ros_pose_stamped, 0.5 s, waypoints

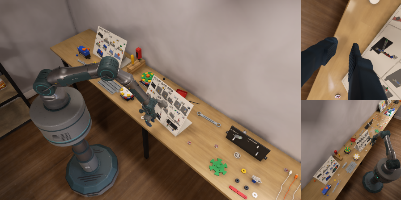R -59 -626 917, 11 -10 -99, 73 -67 15, 28. Base. Camera -943 -486 2235, 64 -9 -77, -16 -99 -1
pose: {position: {x: -0.0587, y: -0.6259, z: 0.9165}, orientation: {x: 0.912, y: 0.402, z: 0.032, w: 0.070}}
gripper: {position: 0.0275}
base: {forward: 0.0000, left: 0.0000, turn_left: 0.000}

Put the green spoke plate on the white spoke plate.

pose: {position: {x: -0.1212, y: -0.6433, z: 0.9027}, orientation: {x: 0.924, y: 0.376, z: 0.024, w: 0.067}}
